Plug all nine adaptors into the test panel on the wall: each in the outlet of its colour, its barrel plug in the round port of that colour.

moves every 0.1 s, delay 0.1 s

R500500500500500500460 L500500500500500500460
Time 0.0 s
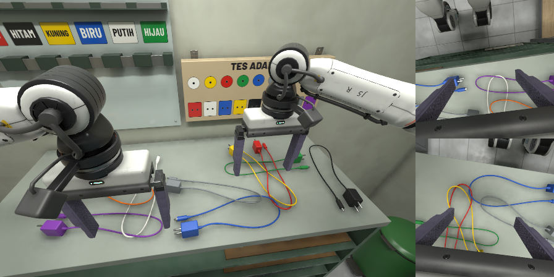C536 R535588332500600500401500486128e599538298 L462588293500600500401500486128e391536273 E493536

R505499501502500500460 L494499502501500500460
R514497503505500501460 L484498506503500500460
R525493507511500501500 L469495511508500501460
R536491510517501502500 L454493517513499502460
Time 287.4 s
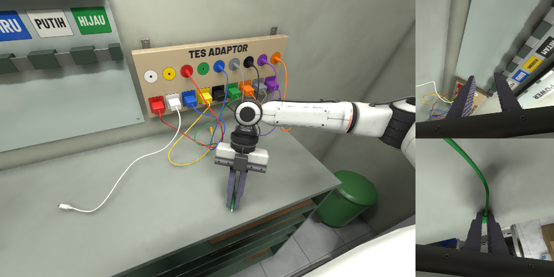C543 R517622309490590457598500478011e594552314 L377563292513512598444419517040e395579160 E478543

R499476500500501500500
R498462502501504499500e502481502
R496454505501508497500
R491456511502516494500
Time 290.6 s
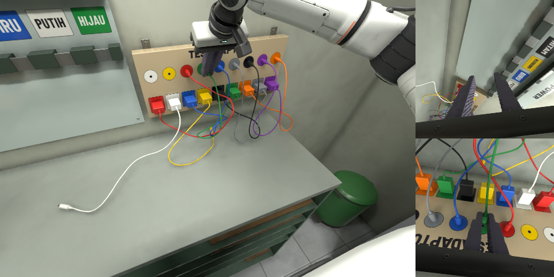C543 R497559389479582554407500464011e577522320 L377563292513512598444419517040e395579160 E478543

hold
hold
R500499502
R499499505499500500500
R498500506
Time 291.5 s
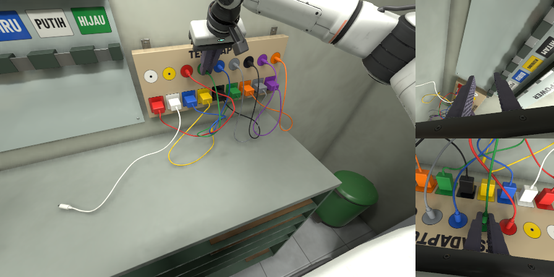C543 R496559392479582553407500464011e574522321 L377563292513512598444419517040e395579160 E478543

hold
R500500501
hold
R500500502
R499500504
R498500506
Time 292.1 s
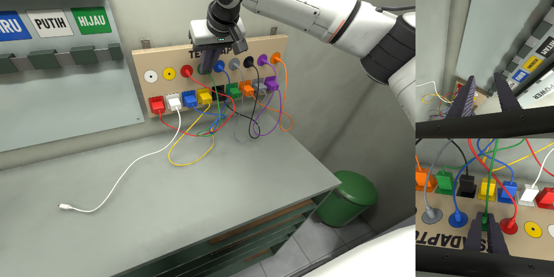C543 R496559393479582553407500464011e574522321 L377563292513512598444419517040e395579160 E478543

R497500507
R497500508
R497500510
R496500512
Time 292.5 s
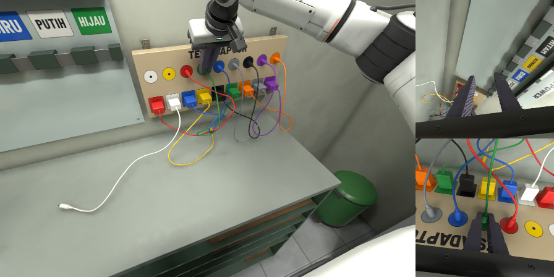C543 R495559394480583552407500464011e571522322 L377562292513512598444419517040e394579160 E478543

R496500513
R496500513
R495500515502500500500
R499502503500500500500
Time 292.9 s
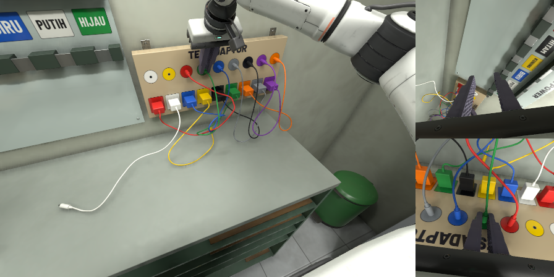C543 R495559395480584551407500464011e569522323 L377562292513511599444419517040e394579161 E478543

hold
hold
hold
hold
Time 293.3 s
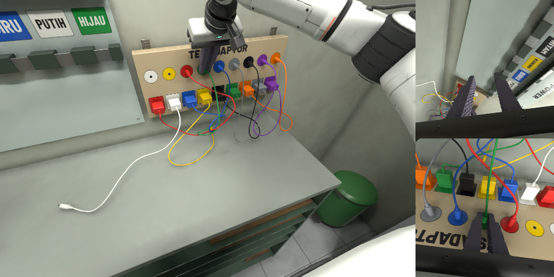C543 R495559394480584551407500464011e570522322 L377562292513512598444419517040e394579160 E478543

R499502500500500500515
R500502498
R501502497
hold
hold
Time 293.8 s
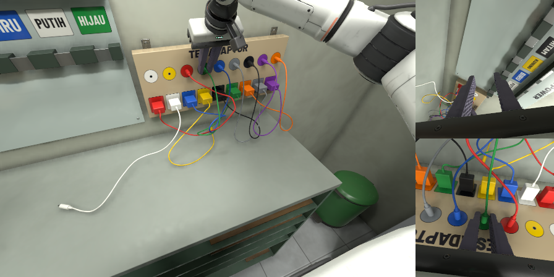C543 R495560394480584551407500464026e571522322 L377563292513512598444419517040e395579160 E478543

hold
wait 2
R503495491500500500504
R507489481
R512482467
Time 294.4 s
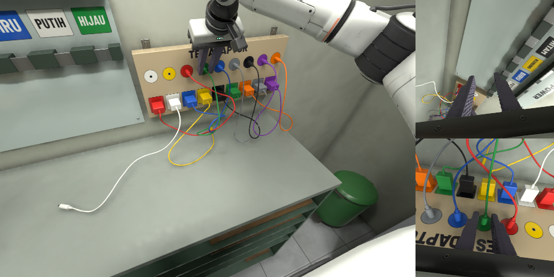C543 R496559392480584551407500464026e572522321 L377563292513512598444419517040e395579160 E478543

R515481456501501500500e527490490
R515495449503505500500e528494489
R512513447504509500500e522501492
R508530453506512500500e511506497
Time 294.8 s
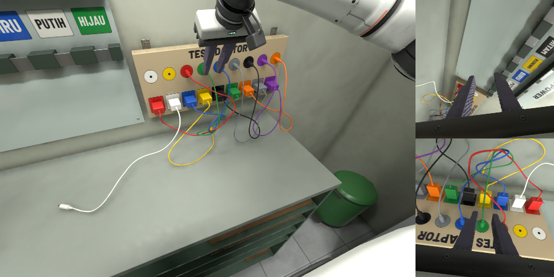C543 R502553374481582554406500467030e584519318 L377563292513512598444419517040e395579160 E478543

R504542460507515500500
R502548464508516500500
R501548466508516501500
R501549467508516501500
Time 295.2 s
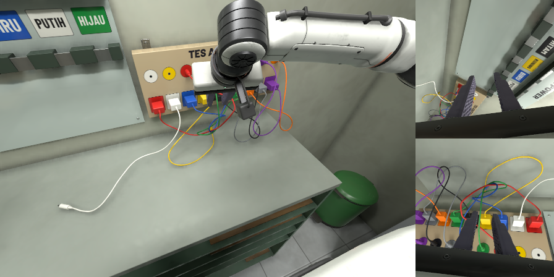C543 R504569356494575566401503488030e583523319 L377562292513512598444419517040e395579160 E478543

R501550470508516501500e455516513
R498553479508514501500e448505509
R496555493507513500500e448502506
R493550515504510500500e463509503
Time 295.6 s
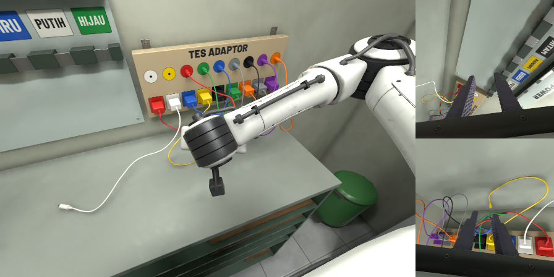C543 R505592343509565575401501511030e564529324 L377563292513512598444419517040e395579160 E478543

R491542532502506501500e481517501
R491531537e492516500
R492522534e501516501
R494513526
